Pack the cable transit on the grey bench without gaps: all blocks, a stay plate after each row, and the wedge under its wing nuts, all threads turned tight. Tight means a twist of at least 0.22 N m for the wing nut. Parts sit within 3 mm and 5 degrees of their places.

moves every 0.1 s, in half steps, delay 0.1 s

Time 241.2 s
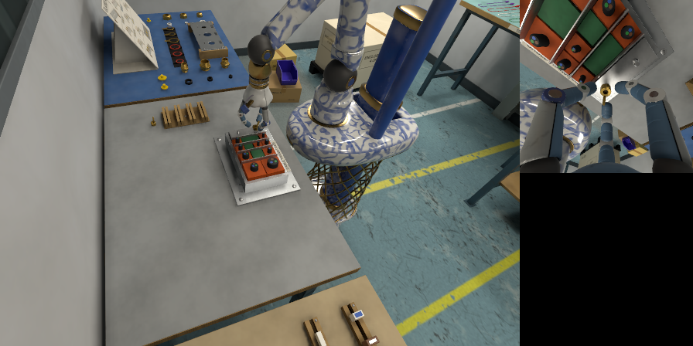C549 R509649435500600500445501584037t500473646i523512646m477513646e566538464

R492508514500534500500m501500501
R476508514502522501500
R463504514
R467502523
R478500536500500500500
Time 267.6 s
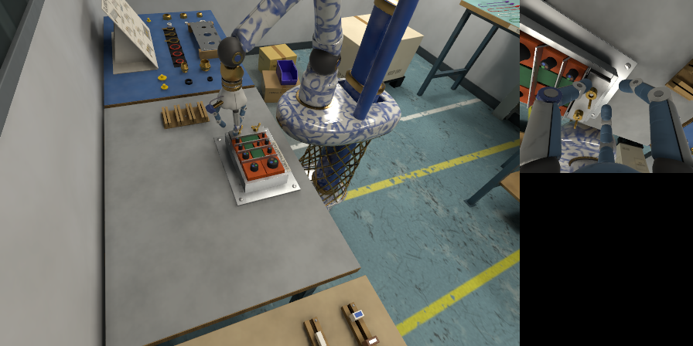C549 R488650433501600500466500594046t500466648i526515646m475515646e547545469

R505500544
R527500533t500505499
R540500518
R547498494t500504499
R539500476
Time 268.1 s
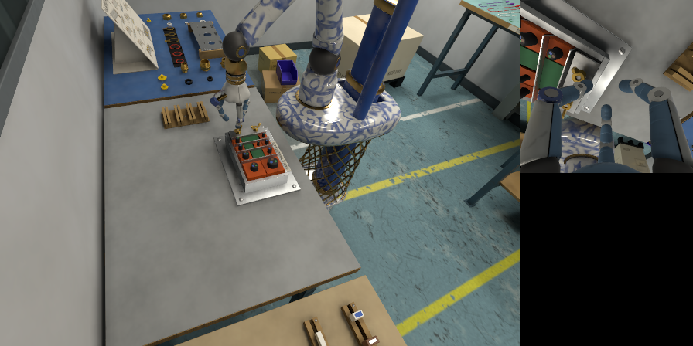C549 R492650441500600500467500594043t500470647i526515646m475515646e549542474

R520500461
R500498454
R478498462t500496501
R463500477t500495501
R458502502t500495501
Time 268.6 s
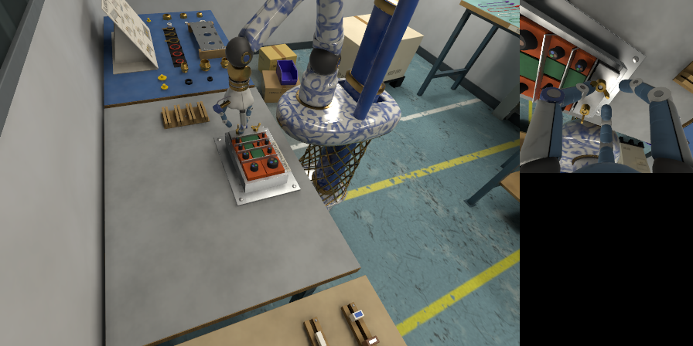C549 R493650432501600500466500594042t500472646i526515646m475515646e549543471

R462504522
R479504538
R499502543
R521500537t500504499
R536498525t500505499
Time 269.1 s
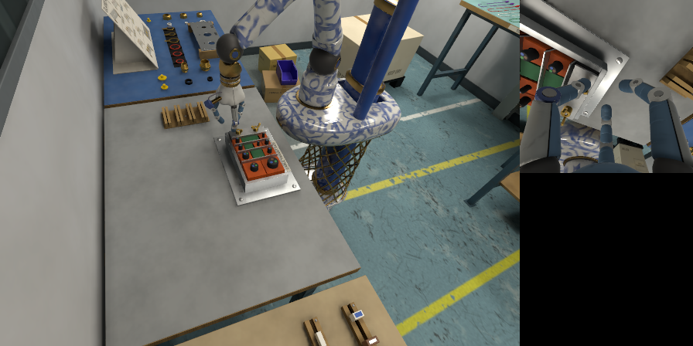C549 R488651439500600500466500594047t500465648i526515646m475515646e546544471

R549498502t500505499
R543498480
R525498464
R506496456t500497501
R484498459t500495501
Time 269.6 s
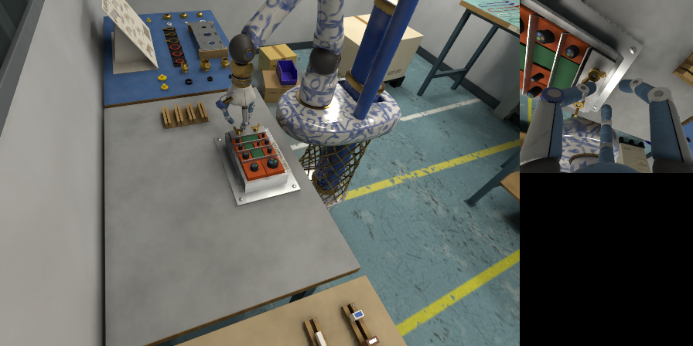C549 R496650436500600500466500594040t500475645i526515646m475515646e551542474

R469498469t500494501
R475492484
R490484494t500497501
R500474500
R502470501
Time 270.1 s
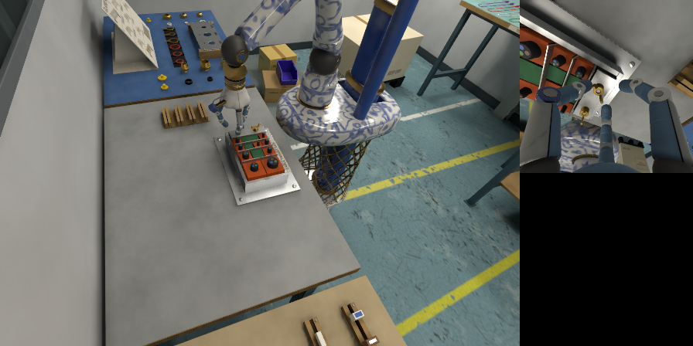C549 R492648431501600500466500594045t500468647i526515646m475515646e548544470

R512482502t500502499
R525498505
R523502504
R514502503t500501500
hold
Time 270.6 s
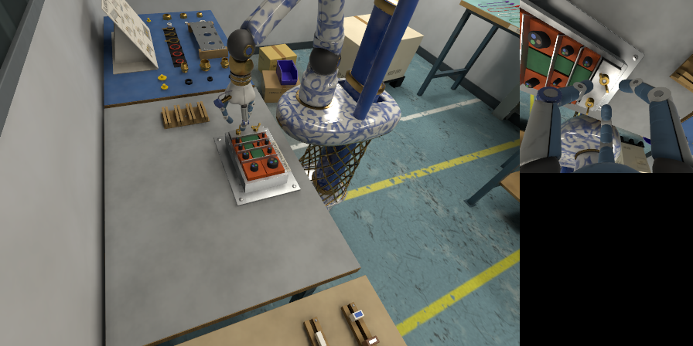C549 R496645432500600500466500594044t500470646i526515646m475515646e551542473

hold
hold
R498500499500454500500t500505500i496498500m503498500
R496500495500408500500t500509500
R494500494500390500500t500504500i496498500m503498500
R494502494500390500500t500505500i496498500m504498500
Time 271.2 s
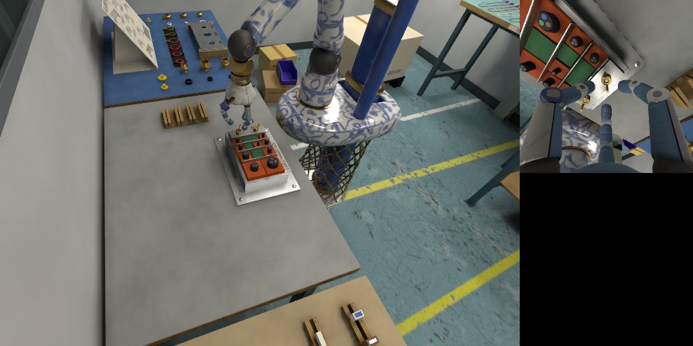C549 R495645432500600500437500578038t500474646i524513646m476514646e551542474

R493500496500388500500t500503500i496498500
R493500496500390500500i496498500m503498500
R496500495500390500500t500501500i499500500m501500500
R496502495500388500500t500505498i493496497m507496497
R496502495500390500500t500500501i499499500m501499500
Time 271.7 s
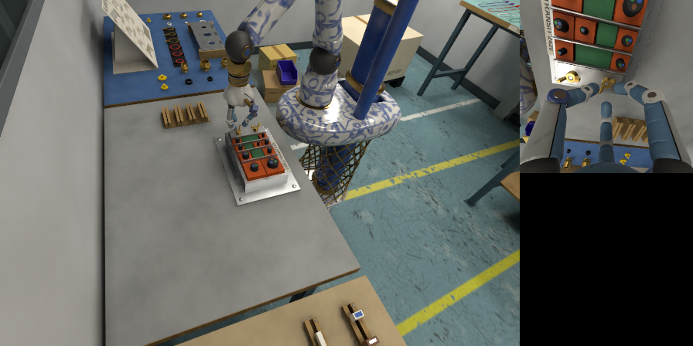C549 R494645430500600500401500487028t500479646i519511646m480511646e548542475

R494500494500390500500t500503499i496498499m503498499e492504498
R494500494500390500500t500507498i492495497m508495497e492504498
R496500495500392500500t500499500i501501501m499500501e490504501
R495500497500408500500m498501502
R497500498500428500500t500494502
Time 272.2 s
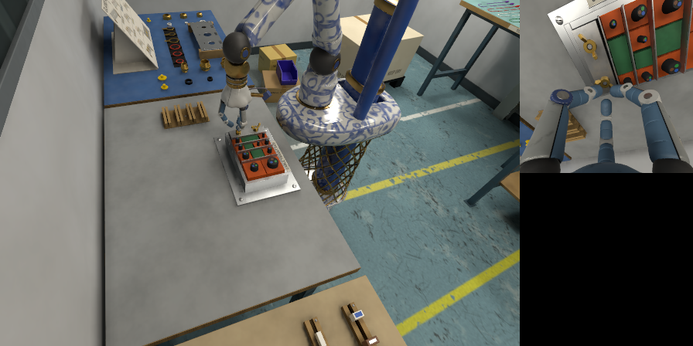C549 R493646429500600500459500409013t500485645i512507644m487507644e545543475

R499500497500450500500
R499502497500468500500
R498508499500484500500
R499516502
R500520500
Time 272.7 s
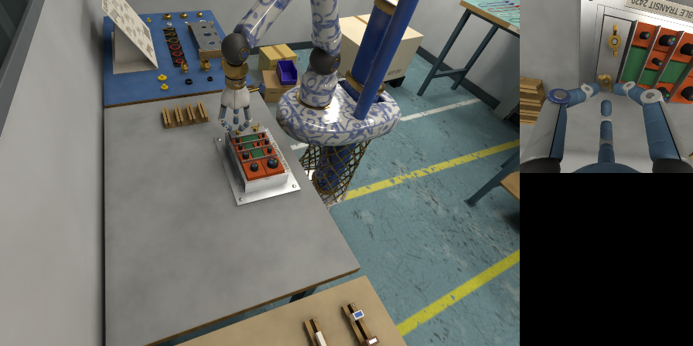C549 R492646428500600500501500400024t500480647i517510646m483510647e543544475

R500520500500506500500
R499512502500530500500
R499504506500556500500
R499500506500568500500
R499498506500570500500
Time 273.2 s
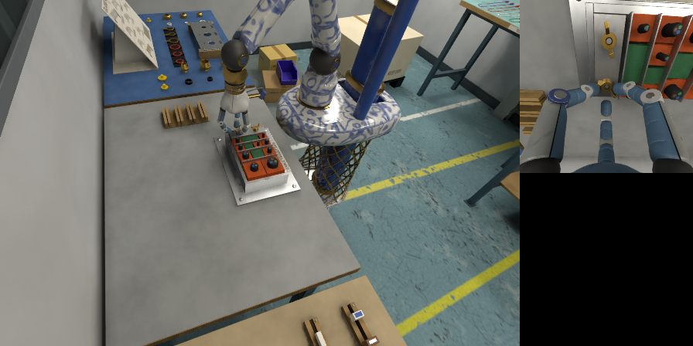C549 R492650429501600500486500401024t500480647i517510646m483510647e542544474

R499498506500572500500
R501498507500572500500
R501500507500570500500
R502500505500570500500
R502500505500572500500i496501499
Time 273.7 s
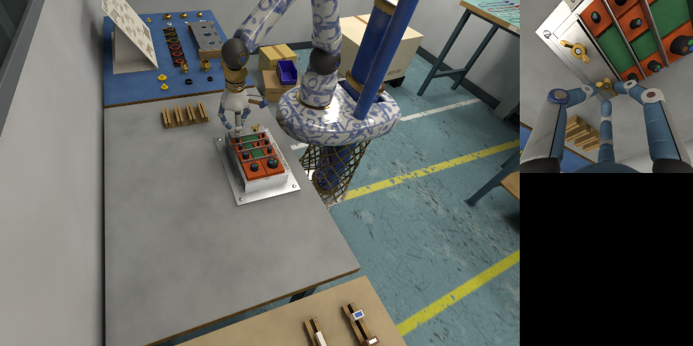C549 R492650430501600500425500434026t500479647i520510647m483510647e544544473

R504500505500566500500
R503500504500542500500i494502499
R500500500500516500500i493502498
Ri491502498
Ri490502498
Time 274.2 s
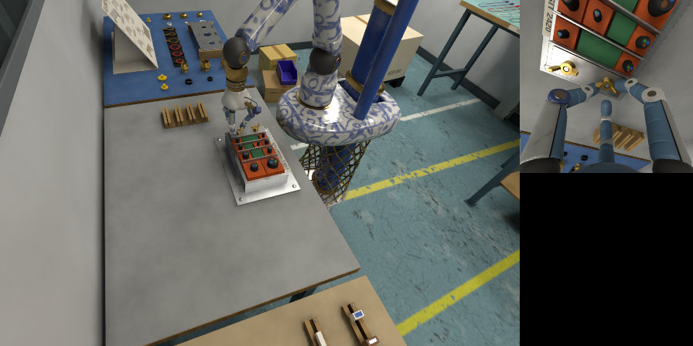C549 R492650432500600499404500473027t500480647i523509648m483510647e546544473

Ri489502498
R501500498500504500500i488503497
R501500498500522500500i487503497
R502500501500540500500i487503496
R502500501500534500500i486503496
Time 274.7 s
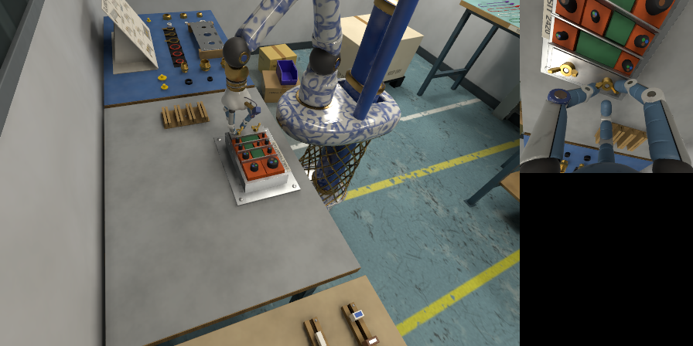C549 R493650432501600499402500480027t500480647i522510648m483510647e546544473

hold
R499500497i484503495
Ri483503495
R497500496500500500500t500498500i482503494
R497500496500488500500i482503494
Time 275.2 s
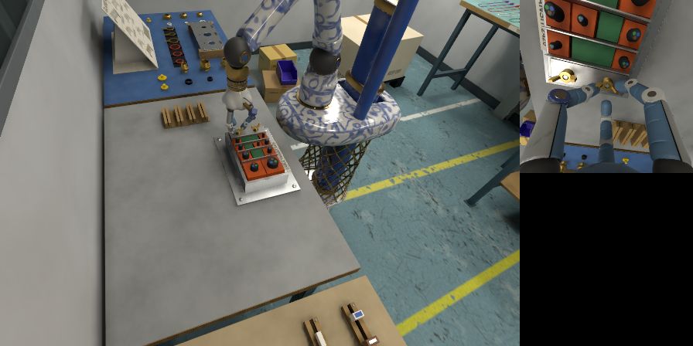C549 R493650432500600499400500494027t500480646i522510648m483510647e547543473

R496500495500474500500i481503494
R496500495500466500500i481503494
R497498498502464501500
R496496500502464501500
R496492500500466500500t500500501i486501495
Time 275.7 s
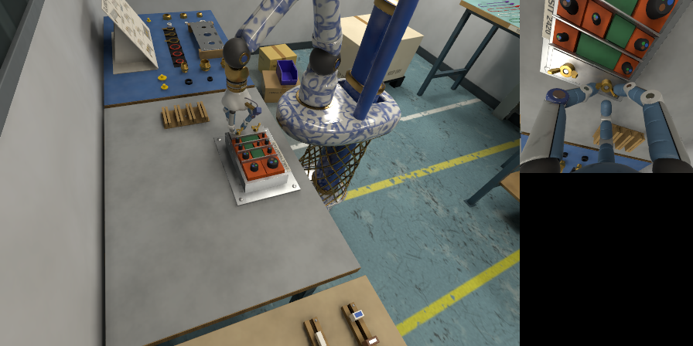C549 R493650431501600499403501474025t500479646i517511647m483510647e546544473

R495478502500478500500i488500495
R496462503500492500500t500498500i491501495m497502500
R502442505t500493500i500502497m493505500
R505426503t500491500i513502502m491505500
R516418504t500493500i519502504m493504500
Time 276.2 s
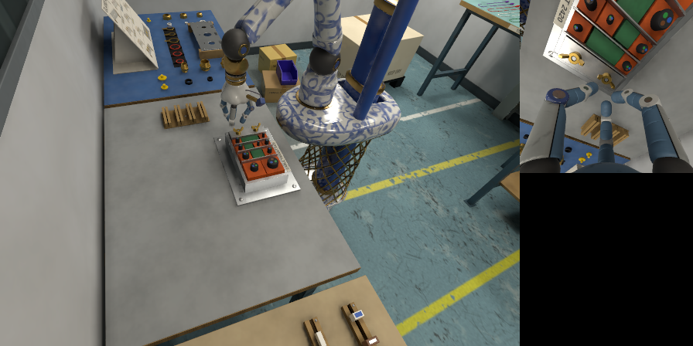C549 R492643431500600500410500456025t500476647i506514642m480511647e548542476

R529416509i516500504
R544420515
R552428518
R548448517
R536468513
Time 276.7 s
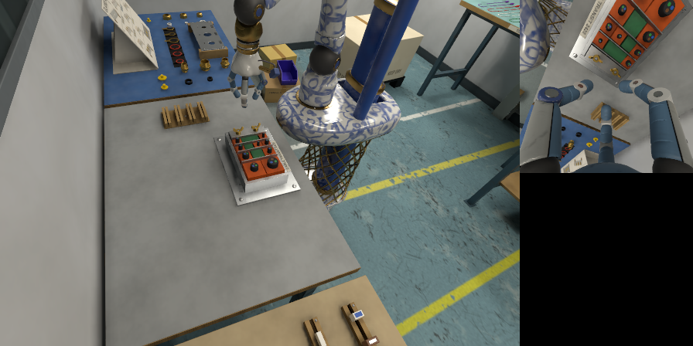C549 R501621434500600500410500456045t500469647i526515647m474515647e559538487

R521484507
hold
hold
hold
hold
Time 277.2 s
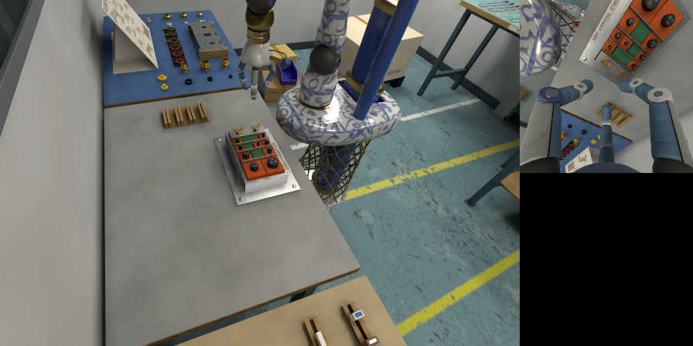C549 R506617436500600500410500456045t500469647i526515647m474515647e563537491

hold
hold
hold
hold
hold
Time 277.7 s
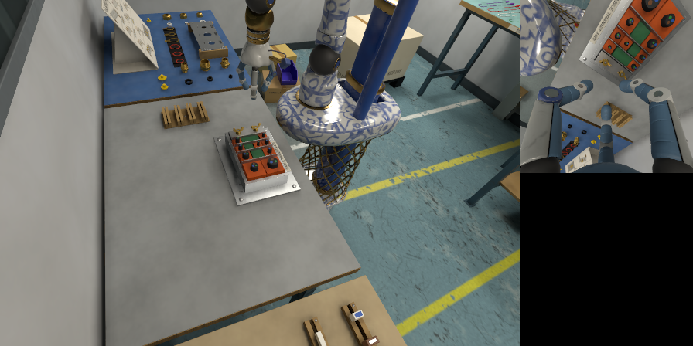C549 R506617436500600500410500456045t500469647i526515647m474515647e562537491

hold
hold
hold
hold
hold
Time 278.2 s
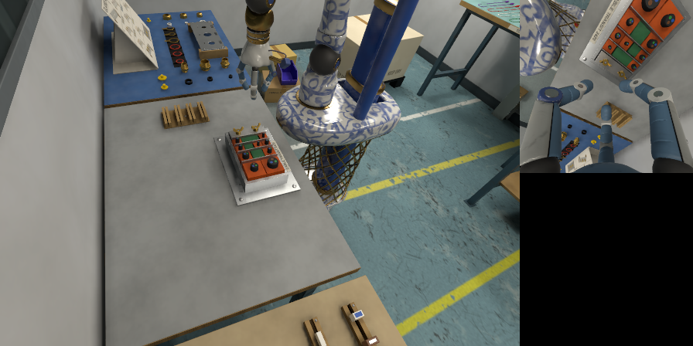C549 R506617436500600500410500456045t500469647i526515647m474515647e562537491

done
